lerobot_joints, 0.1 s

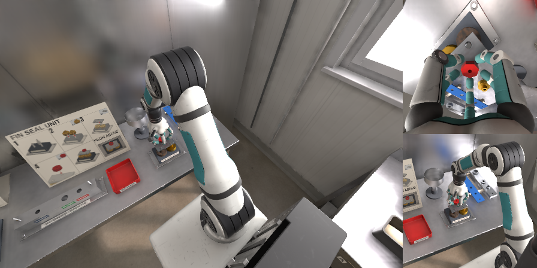R joints 5 31 108 0 42 6, 571 -44 112, 0 0 -100, 98 -19 0, 46, tips 0 -31 147, 30 -10 147, 19 25 146, -18 25 147, -30 -10 147. Torso joints 789. Camera 2 139 831, 49 -40 -77, -63 -78 0
{"j1.pos": 5.1, "j2.pos": 30.6, "j3.pos": 107.7, "j4.pos": 0.2, "j5.pos": 41.7, "j6.pos": 5.7, "grip.pos": 29, "thumb_x.pos": 0.0, "thumb_y.pos": -31.0, "thumb_z.pos": 146.7, "index_x.pos": 29.7, "index_y.pos": -10.1, "index_z.pos": 146.7, "middle_x.pos": 18.8, "middle_y.pos": 25.3, "middle_z.pos": 146.2, "ring_x.pos": -18.1, "ring_y.pos": 25.2, "ring_z.pos": 146.8, "little_x.pos": -29.6, "little_y.pos": -9.7, "little_z.pos": 147.0, "t1.pos": 789.3}

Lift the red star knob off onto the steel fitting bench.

{"j1.pos": 5.1, "j2.pos": 30.6, "j3.pos": 107.6, "j4.pos": 0.1, "j5.pos": 41.8, "j6.pos": 32.2, "grip.pos": 29, "thumb_x.pos": 0.0, "thumb_y.pos": -30.2, "thumb_z.pos": 146.5, "index_x.pos": 29.5, "index_y.pos": -10.1, "index_z.pos": 146.8, "middle_x.pos": 18.9, "middle_y.pos": 25.3, "middle_z.pos": 146.2, "ring_x.pos": -18.7, "ring_y.pos": 25.5, "ring_z.pos": 146.2, "little_x.pos": -30.2, "little_y.pos": -9.6, "little_z.pos": 146.5, "t1.pos": 789.3}
